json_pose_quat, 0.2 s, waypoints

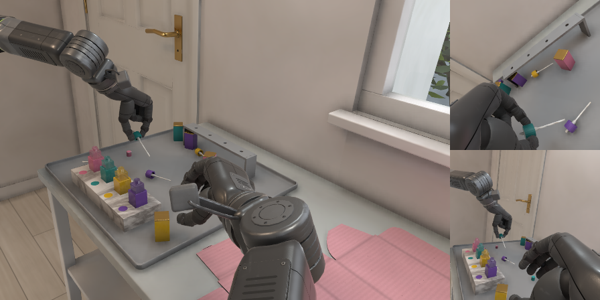R 431 -185 158, -9 71 -70, 66 57 50, 36, tips 15 21 124, 21 72 125, 4 72 125, -12 73 122, -28 75 109. L 550 168 109, -1 5 -100, -100 -8 1, 6, tips 16 -32 124, 15 -62 125, 7 -45 63, -10 -43 56, -22 -41 51. Base. Camera 149 -551 472, 62 65 -44, 74 -68 5
{"right": {"position": [0.431, -0.185, 0.158], "rotation": [0.173, -0.309, -0.868, -0.347], "gripper": 0.036, "thumb": [0.015, 0.021, 0.124], "index": [0.021, 0.072, 0.125], "middle": [0.004, 0.072, 0.125], "ring": [-0.012, 0.073, 0.122], "little": [-0.028, 0.075, 0.109]}, "left": {"position": [0.550, 0.168, 0.109], "rotation": [0.014, -0.736, 0.676, 0.020], "gripper": 0.006, "thumb": [0.016, -0.032, 0.124], "index": [0.015, -0.062, 0.125], "middle": [0.007, -0.045, 0.063], "ring": [-0.010, -0.043, 0.056], "little": [-0.022, -0.041, 0.051]}, "base": [0.000, 0.000, 0.000]}

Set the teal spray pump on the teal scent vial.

{"right": {"position": [0.431, -0.184, 0.158], "gripper": 0.037, "thumb": [0.015, 0.021, 0.125], "index": [0.021, 0.072, 0.126], "little": [-0.027, 0.075, 0.109]}, "left": {"position": [0.537, 0.163, 0.123], "rotation": [0.070, -0.696, 0.711, 0.075], "gripper": 0.000, "thumb": [0.015, -0.039, 0.122], "index": [0.016, -0.054, 0.123], "middle": [0.007, -0.045, 0.064], "little": [-0.021, -0.041, 0.051]}}
